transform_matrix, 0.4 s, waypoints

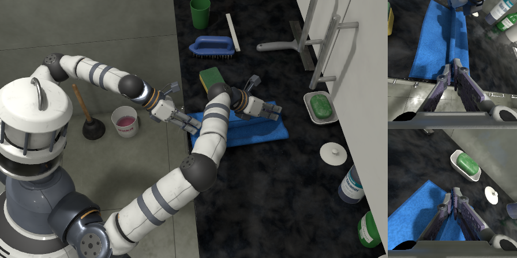R 667 -309 945, 61 -46 -64, -20 -87 44, 3. L 474 -147 946, 35 -69 -64, -57 -69 44, 4. Camera -22 -597 1972, 40 36 -84, 64 -77 -3
right matrix: 0.763 -0.204 0.613 0.667 0.139 -0.874 -0.465 -0.309 0.631 0.440 -0.639 0.945; gripper: 0.003
left matrix: 0.745 -0.571 0.346 0.474 -0.211 -0.693 -0.690 -0.147 0.633 0.441 -0.636 0.946; gripper: 0.004

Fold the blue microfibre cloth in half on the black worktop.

right matrix: 0.762 -0.199 0.616 0.672 0.144 -0.876 -0.461 -0.305 0.631 0.440 -0.639 0.944; gripper: 0.001
left matrix: 0.745 -0.571 0.345 0.477 -0.211 -0.692 -0.690 -0.143 0.633 0.441 -0.636 0.945; gripper: 0.006
